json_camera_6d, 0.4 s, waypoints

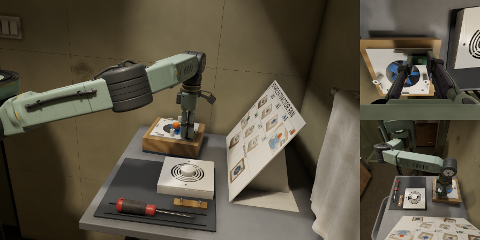R 30 37 1031, -6 92 39, -21 37 -91, 31. Base. Camera 522, 7 -92 -39
{"arm": {"position": [0.030, 0.037, 1.031], "rotation": [0.976, 0.134, -0.173, -0.211, 0.368, -0.906], "gripper": 0.031}, "base": [0.000, 0.000, 0.000]}

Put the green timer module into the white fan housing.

{"arm": {"position": [0.031, 0.040, 1.032], "rotation": [0.976, 0.137, -0.171, -0.210, 0.368, -0.906], "gripper": 0.019}, "base": [0.000, 0.000, 0.000]}
